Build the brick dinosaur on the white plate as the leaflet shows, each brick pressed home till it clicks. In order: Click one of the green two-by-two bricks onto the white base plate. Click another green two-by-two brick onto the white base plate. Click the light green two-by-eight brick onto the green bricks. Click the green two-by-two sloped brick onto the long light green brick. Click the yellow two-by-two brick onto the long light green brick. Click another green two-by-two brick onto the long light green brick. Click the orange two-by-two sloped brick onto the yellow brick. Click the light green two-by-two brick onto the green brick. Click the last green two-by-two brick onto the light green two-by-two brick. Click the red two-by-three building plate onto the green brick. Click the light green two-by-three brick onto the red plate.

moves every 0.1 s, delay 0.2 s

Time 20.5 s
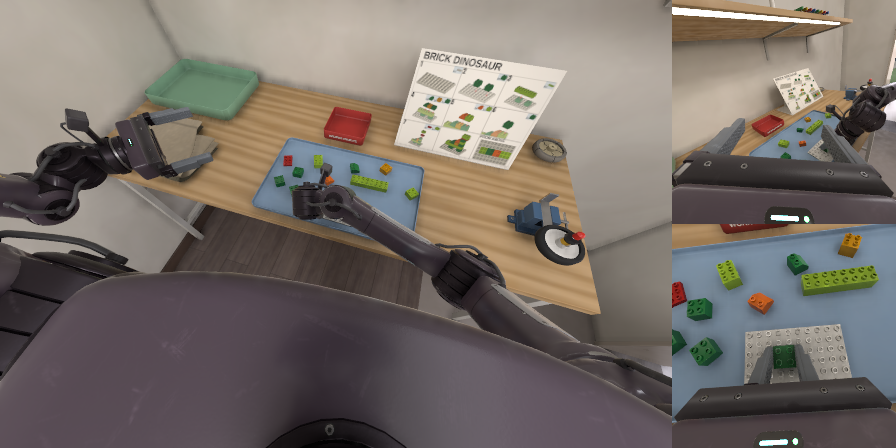C562 R493649354519581555595500468031e560601278 L427582352585510552548525416110e382513274

Le496504495
Le493507488
Le493508488
Le494507489
Le494508489
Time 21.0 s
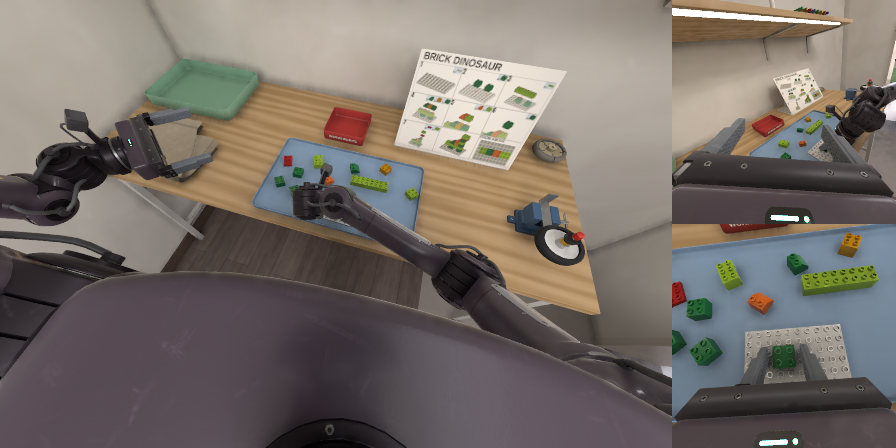C562 R493650354519581555595500468044e560601278 L427582352585510552548525416110e381514271

hold
Re496496505
Re494491510
Re493488512
Re493486513
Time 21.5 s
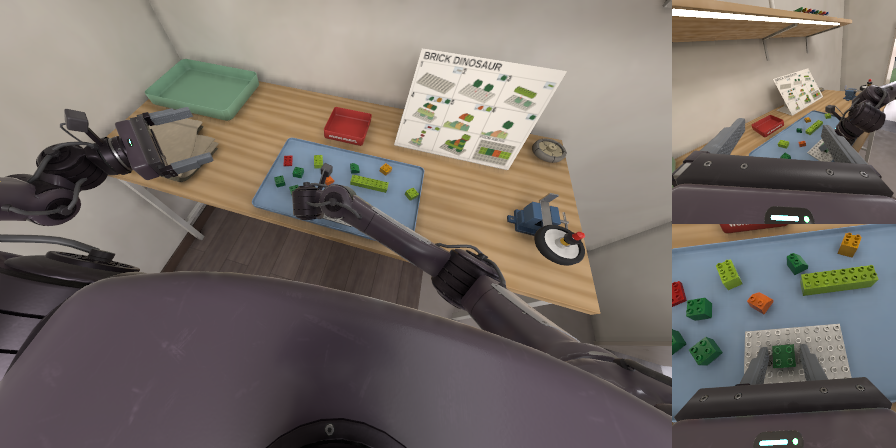C562 R494649354519581555595500468044e559600279 L427581352585510552548525416110e379516267

Re492484514 Le498504498
Re492482516
Re492479517
Re492477517
R500499499e492474517
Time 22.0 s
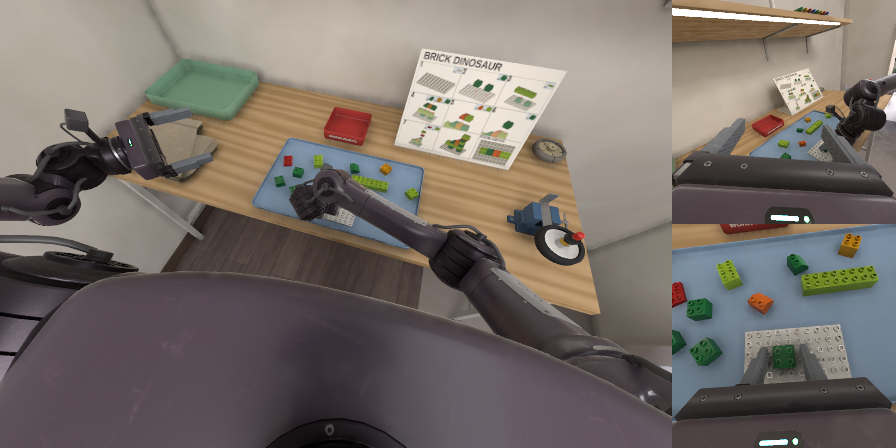C562 R493649354519581556595500469044e557593286 L427581352585510552548525416110e379516266

Re491471517
Re491470516
Re490469515
Re489468513
Re487468511
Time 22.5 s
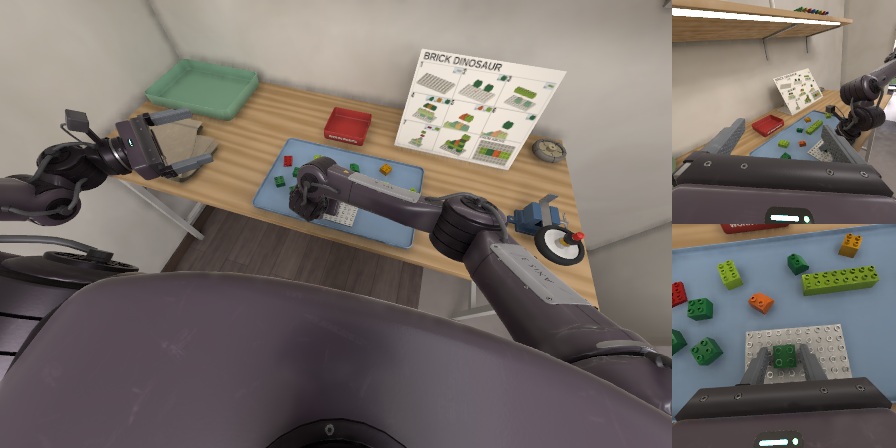C562 R493650354519581555595500468044e553579295 L427582352585510552548525416110e379516266

Re486468509 L501499499500500500460
R502491498e491474506 L501500499499497501460
R502480498e499482504 L502503500497493503460
R507468496499499500500e508478505 L506509503494487506500
R516457494500498500500e518469506 L511517507491482507460
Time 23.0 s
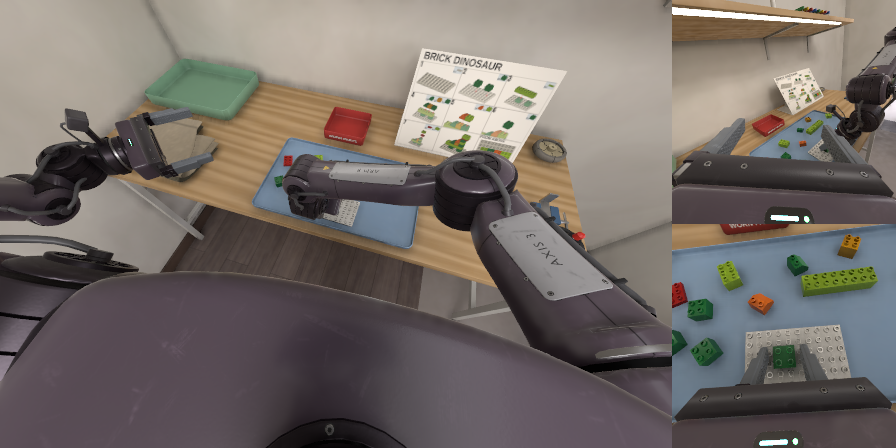C562 R494648354519581555595500468044e548562300 L427582352584510553550525417110e379515266

R524455491500496500500e526459505 L516525509489479507466
R531460489500494500500e535459501 L519531509487478507500
R537466487500493500500e545469496 L521534509487478506500
R541471485499493500500e551478491 L522537509487478505500
R543475484499493500500e555482485 L523538509486478504500
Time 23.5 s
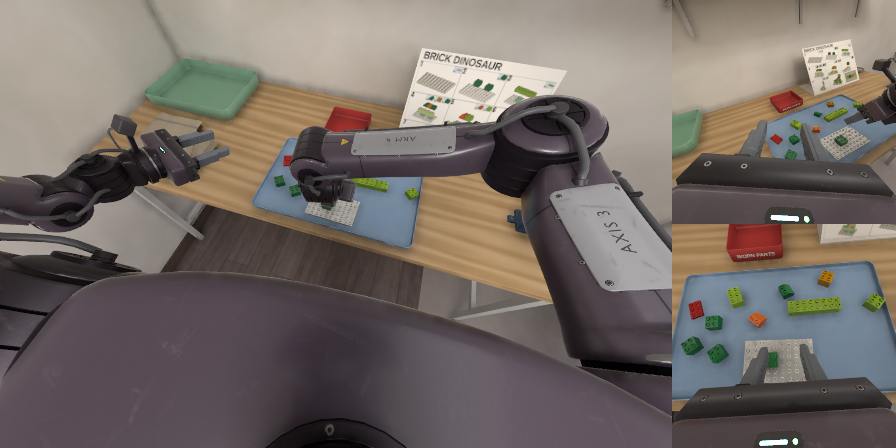C562 R503627350515581556597500474044e561544303 L433593357560530574572518433047e383507267

R545478484500493500500 L523538509486478503500
R543482484500493500500 L522536508487479502500
R538485486500494500500 L520532506489480502500
R537487487500495500500 L517530506489481501500
R538489486500495500500 L517531505489481500500e508592511
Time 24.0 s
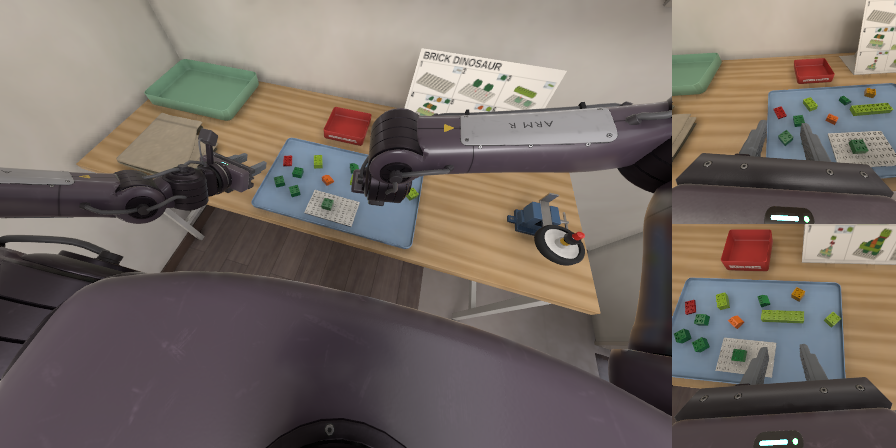C562 R526614342507581558599500487044e590534293 L446614362526553580593510464047e376528274

R539490485500494500500 L520531505489481499500e523588518
R541491485500494500500 L523530504488481498500e536583523
R543492485500494500500 L521529504488480498500e549581520
R545492484499494500500 L519527503489480497500e559577511
R547492483500494500500 L516523501489481496500e565568502
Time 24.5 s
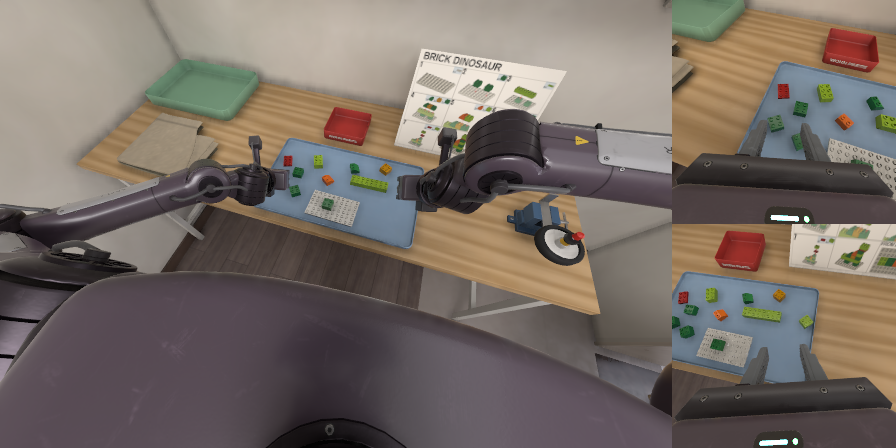C562 R547608335501581558600500498044e615533272 L456631366499569572600504498047e383575282

R548493482500493500500 L512518498491484497500e561553496
R549494481500493500500 L508511497493489498500e547535495
R549494482500493499500 L503506497496493498500e530519496
R548495482500492499500 L501502499498496499500e514508499
R548498482500492500500
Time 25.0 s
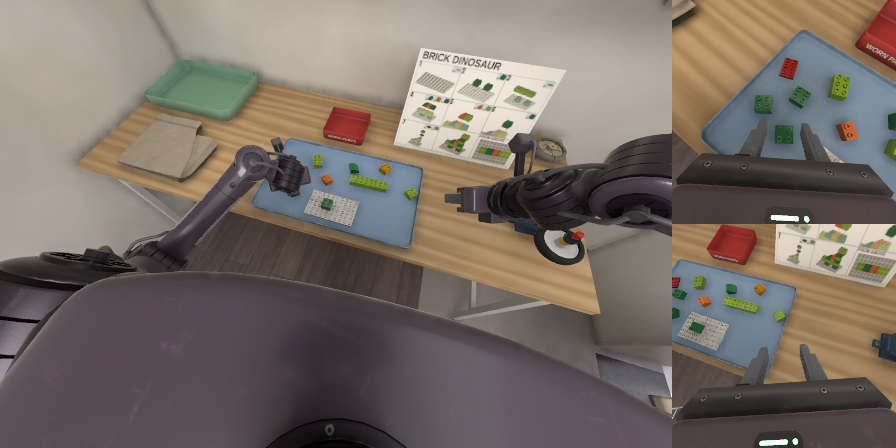C562 R572605326493582557599501511044e629540234 L463642368483581555596501529047e412606283

R549499483500492500500 L499500500
R546500483500491500500
R541502484500491499500
R534504487500492499500
R523504491499494500500
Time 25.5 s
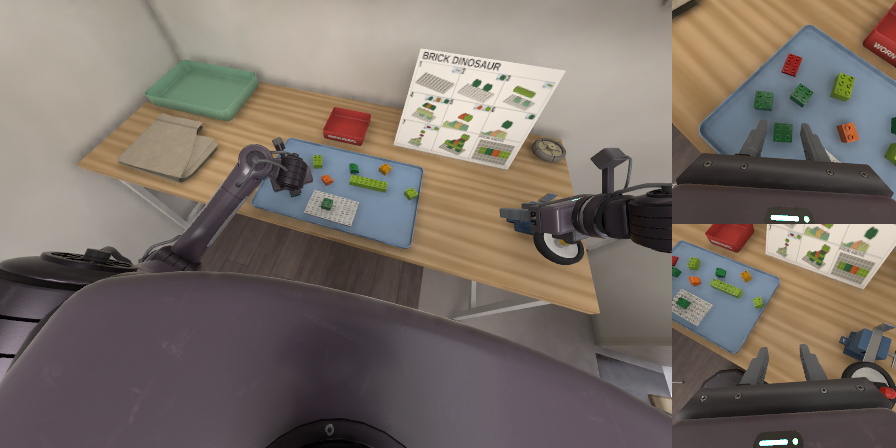C562 R599604317484581556596501526044e626548206 L463643368481582553595501533047e416608283

R512504494499497500500
R504503497500499499500
R500501499
hold
hold
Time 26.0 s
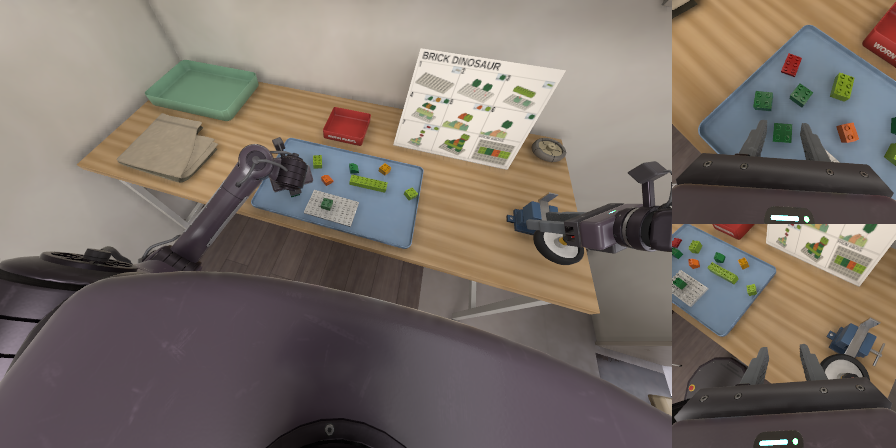C562 R611606313480582554594500535044e625549201 L463643368481582553595501532047e415608283

hold
hold
R497499500 L499499498
L498499498
hold
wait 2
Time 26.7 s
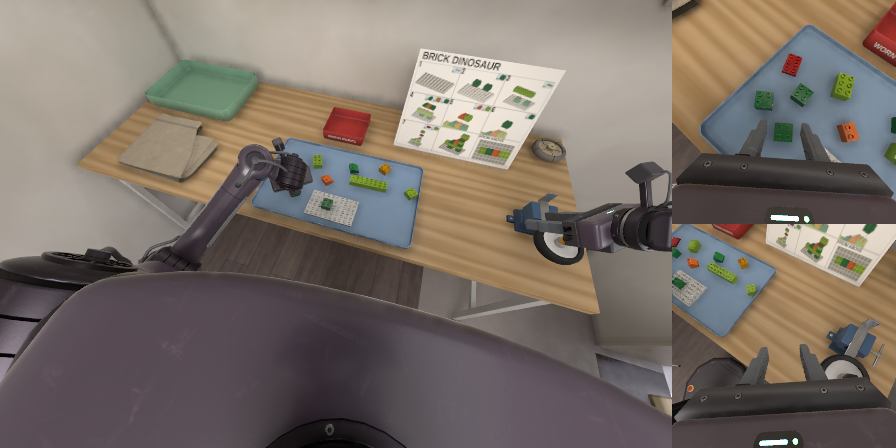C562 R610606313480582554594500535044e625549201 L463643368481582553595501532047e415609282

L500509500
L500519500500500499500
L498520500
L498516499500500499460
L498510499500500500460
L499504499500500500460
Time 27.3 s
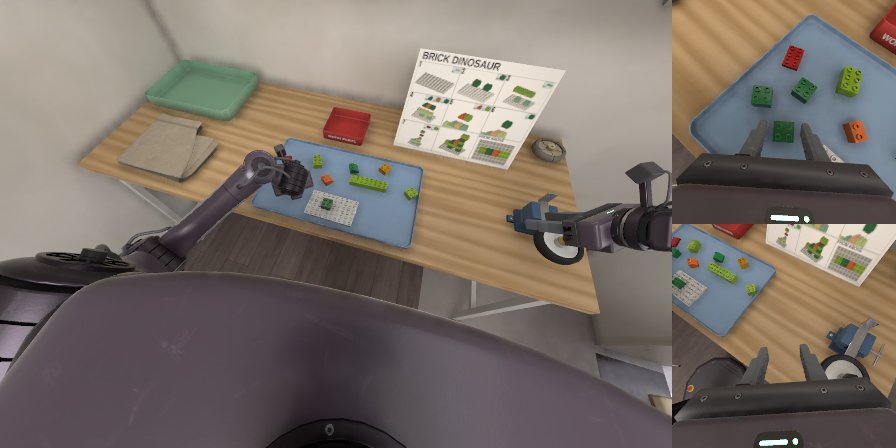C562 R610606313480582554594500535044e625549201 L463649368482583553595500533047e408602286

hold
L500499499500500500461
hold
hold
L499500499
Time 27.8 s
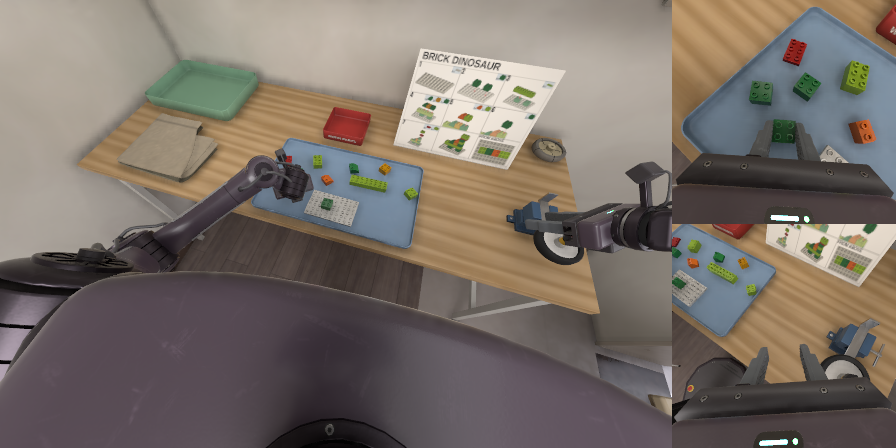C562 R610606313480582554594500535044e625549201 L463652368481583553594500533030e406601288

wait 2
L500489499
L503477498500501500500
L514469492500506500500
L527467485500513500500e543531478
Re501503502 L537476479500517500500e534523479
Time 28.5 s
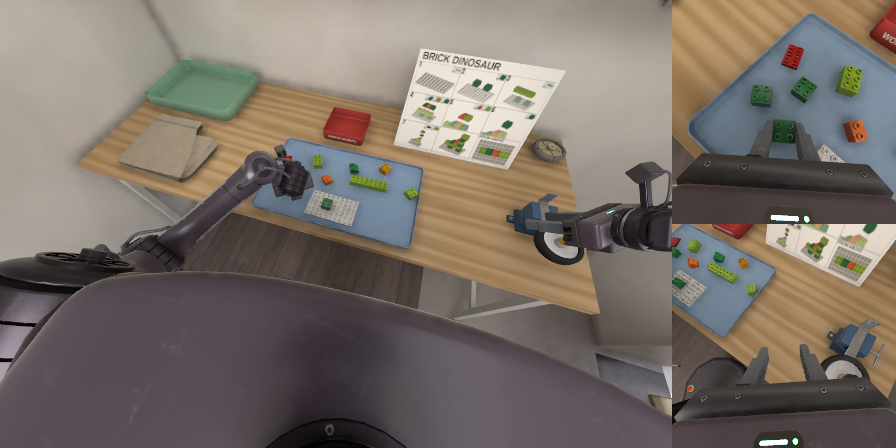C562 R610606313480582554594500535044e625549201 L464647368482583553595500532030e410604285

L545489475500519500500e518510490
L549498475501520500500e503500505
L549504475501519500500e494493516
L546509476500519500500e487485525
L541513477499518500500
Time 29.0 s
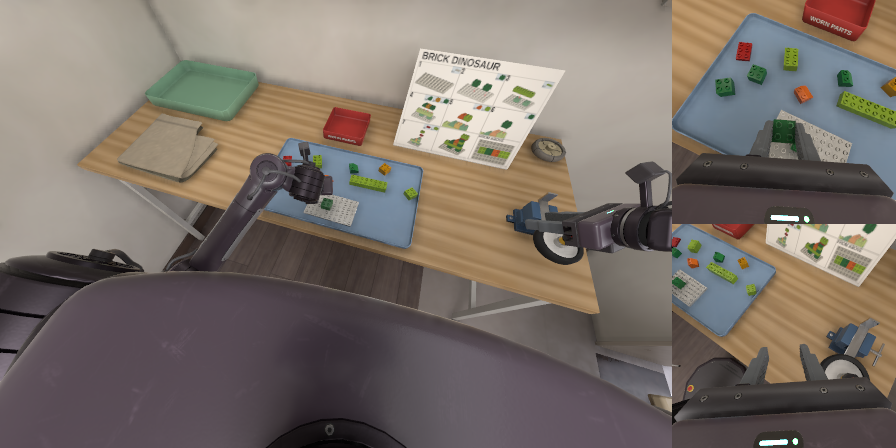C562 R610606313480582554594500535044e625550201 L485637357499582557600500501030e423613279

L530515482499515499500
L520515488500512499500
L510513493500508499500
L503509496
L500505498
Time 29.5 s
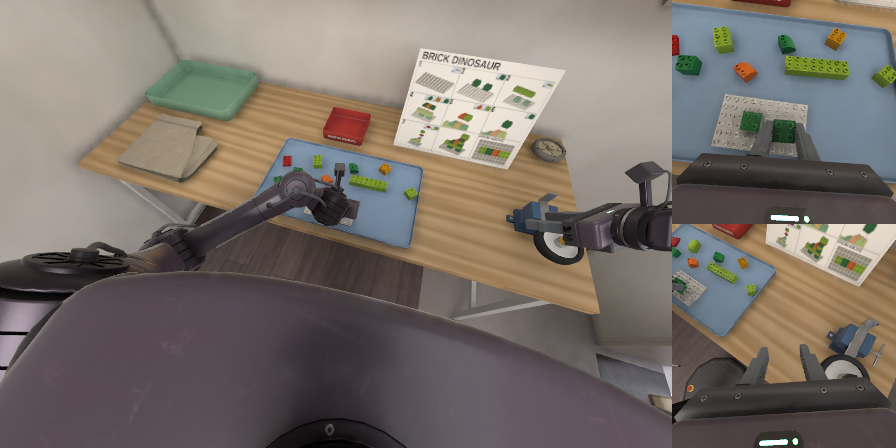C562 R610606313480582554594500535044e625550201 L505644346516582555596501471030e416603293

L499502500500501500500
L499501500
hold
hold
hold
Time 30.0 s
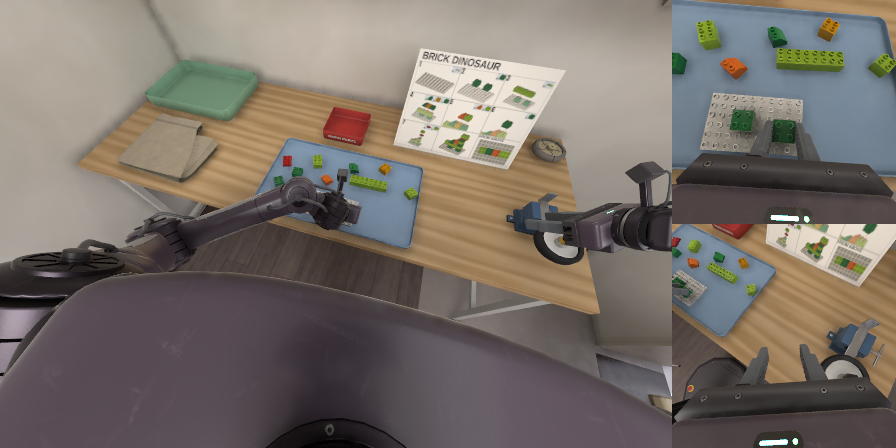C562 R610606313480582554594500535044e625550201 L506647346518582554595500468030e413600295

L500499502
L501500505
L502501506
L501502505
L500504502
L499506500
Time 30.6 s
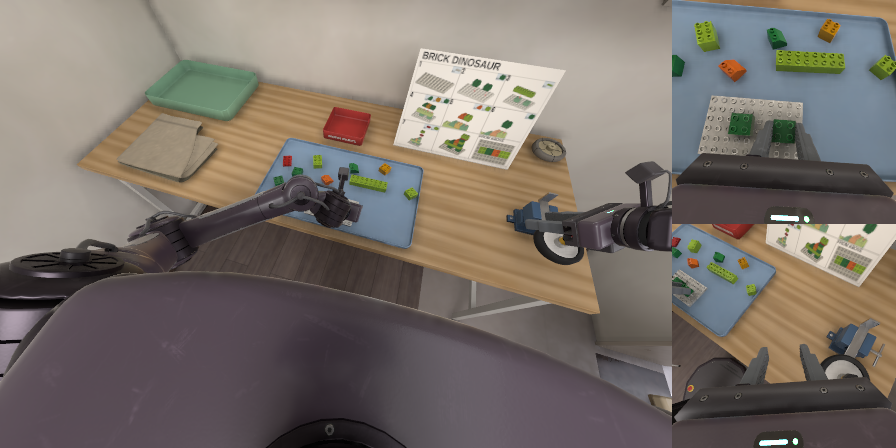C562 R610606313480582554594500535044e625550201 L507648347518583553595500468030e414600296

L498505501
L498502502
L500502501
L501503500
L500504499
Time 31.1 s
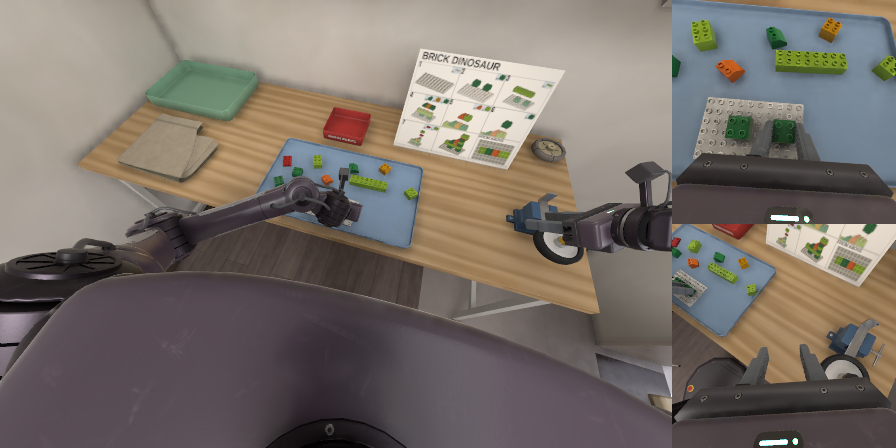C562 R610606313480582554594500535044e625550202 L507649349518582554595500468030e414599298

L499506498499500500500
L499510498
L498513498
L498512498
L498512498498500500500
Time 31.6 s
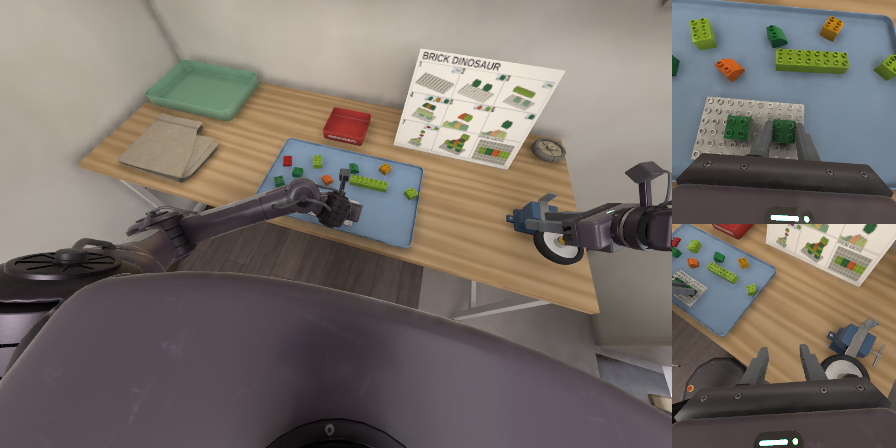C562 R610606313480582554594500535044e625550202 L507650349518582554595500468030e414598298

hold
hold
L499506498
L499500499498500501514
L499499499
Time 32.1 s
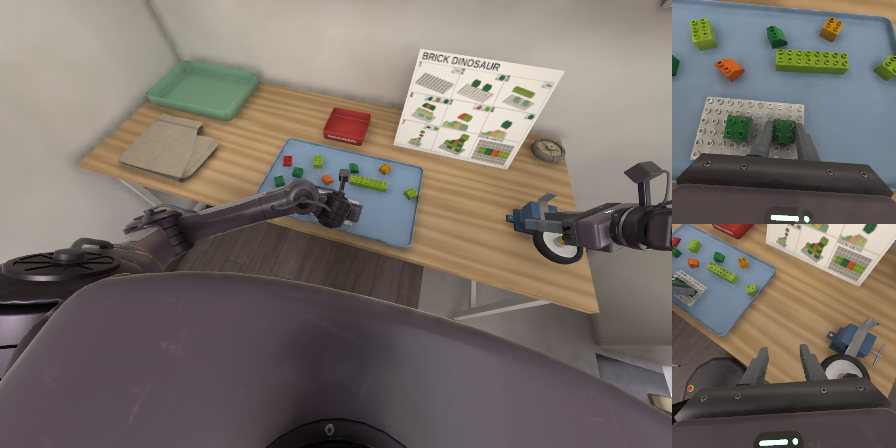C562 R610606314480582554594500535044e625550202 L507650349518582555595500468030e414598299

L499499499499500500500
hold
hold
Le501493509
Le501485518
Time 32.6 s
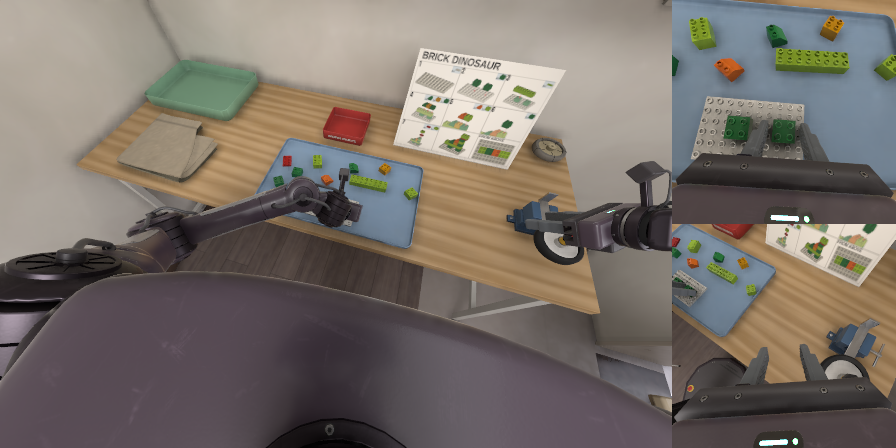C562 R610606313480582554594500535044e625550201 L507650349518583553595500468044e414599298

Le501481521
Le502481520
L499500499e503480520
Le505479520
Le505477520
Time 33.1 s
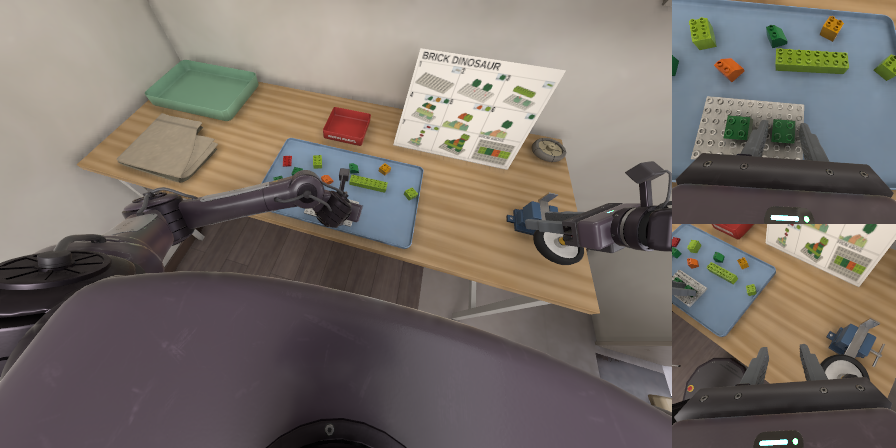C562 R610606313480582554594500535044e625550201 L507650348518583553595500468044e414591306

Le506477519
Le507476518
R498499499500500500504 L499499499e509476517
R494501502500496500500 L499492499e506481513
R488503506501492500500 L498482499
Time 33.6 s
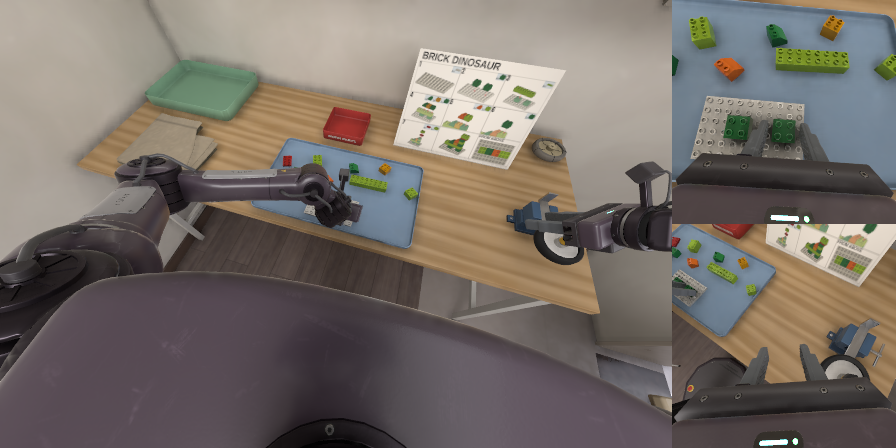C562 R610606313480582554594500535044e625550201 L507650348518583553595500468044e417579316

R478508515501488500500 L495469500500501500500
R467513523501486500500 L490457501e495481506
R461516527500486500500 L483452502500503500500
R460516529500488501500 L476453503500505500500
R459516529501489501500 L469458503500507500500
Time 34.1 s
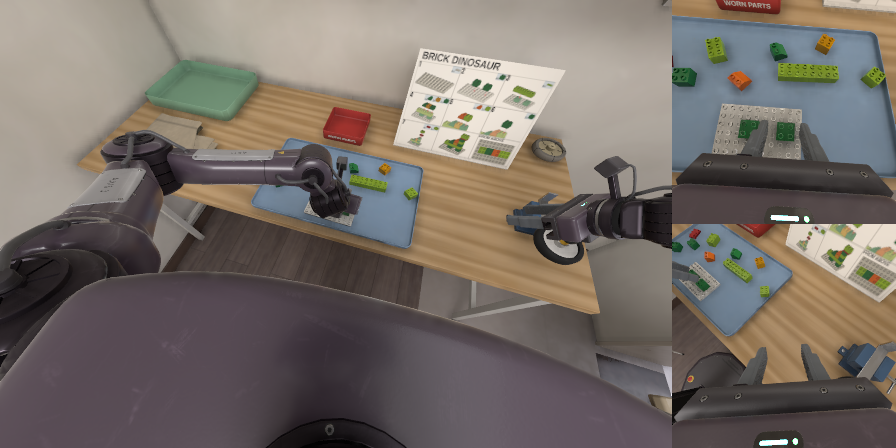C562 R601610320471581551586500550048e627547210 L505637349519583553594500467044e417569320

R460516528501489500500 L464462503500508500500
R460516527501489500500 L460467503500508500500
R460516528501490500500 L457472503500508500500
R461516529501490500500e490499552 L454477504500509500500
R462516529501490501500e487499551 L452480505500509500500
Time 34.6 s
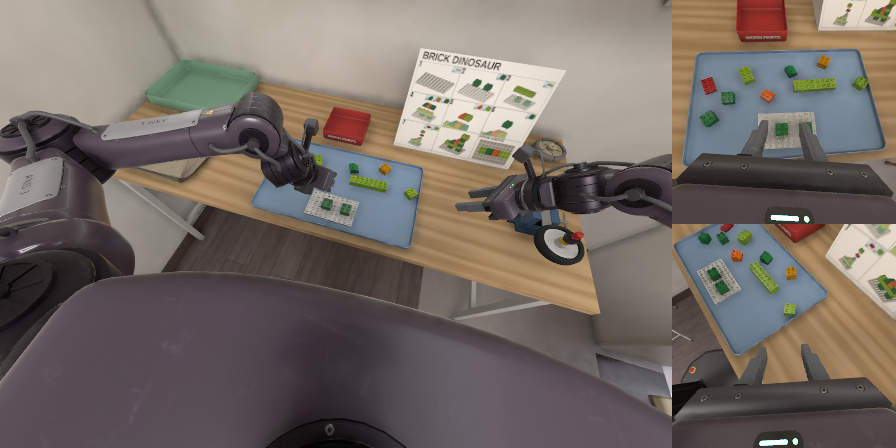C562 R579620336459581543573500568048e629544236 L488615350525583550589500455044e397557310

R462516528501490501500 L451484505501509500500
R461517528501490500500 L451487504501509500500
R461516528501490500500 L450490504500509500500
R462517528501490501500 L449493505500510499500
R463517528501489501500 L453497504500510499500
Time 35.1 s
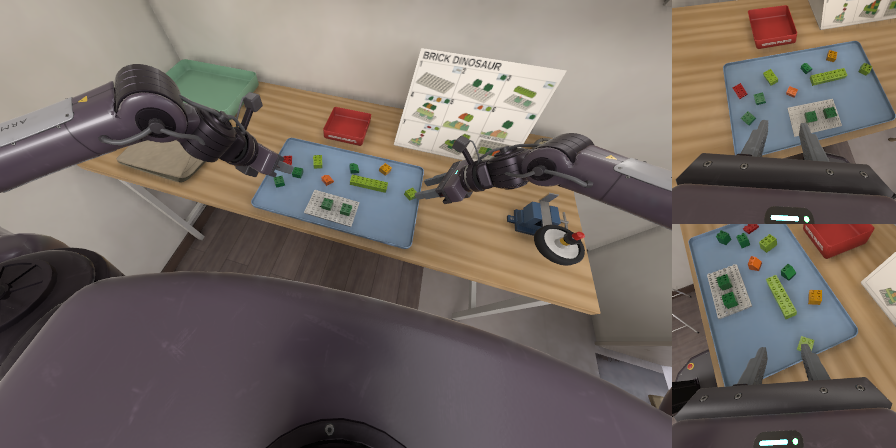C562 R558630352451580535558500581048e621545263 L463605353533582546580501441044e376547282

R463516528501489500500 L459501502500510500500
R465515525501489500500 L469503501500508500500
R470514521500489501500 L480505501500506500500
R478510516500490501500 L491505500
R486505510501492500500 L498503499
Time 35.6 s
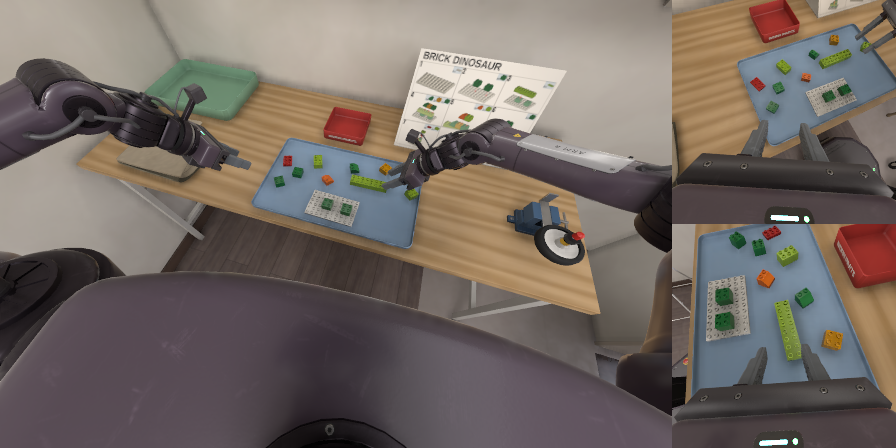C562 R538639368444579524540500592048e603551285 L439604355542582539569500427044e372541263

R493502504501495500500 L501501498
R498500501
R500499500
R500499499
L500499499
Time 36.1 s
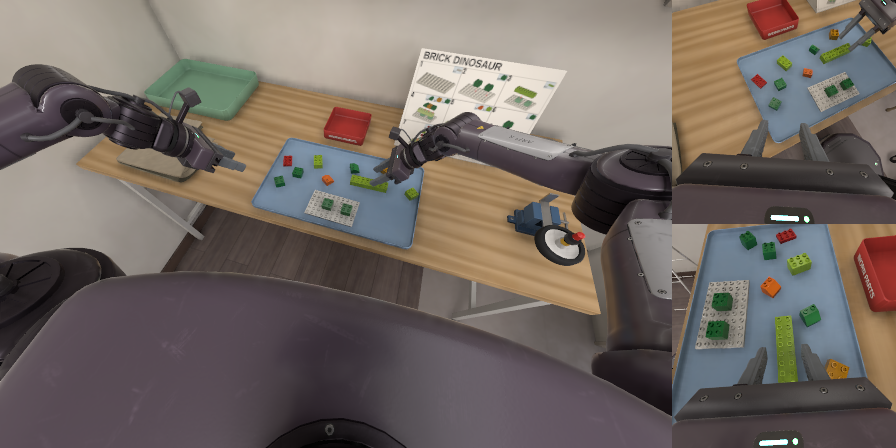C562 R530643373441579517528500596048e591554293 L437606355543582538567500426044e372540262

hold
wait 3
R503499498 L502499498
hold
hold
hold
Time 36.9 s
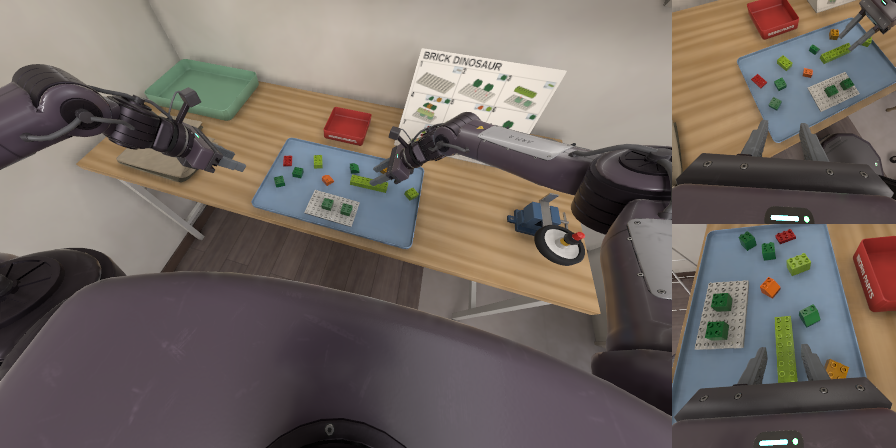C562 R530643373441579517528500596048e591554293 L437606355543582538567500426044e372540262

R501510499500499500500
R501519499
R500521498 L501499499
R501516499501500500460
R501509498501500500460
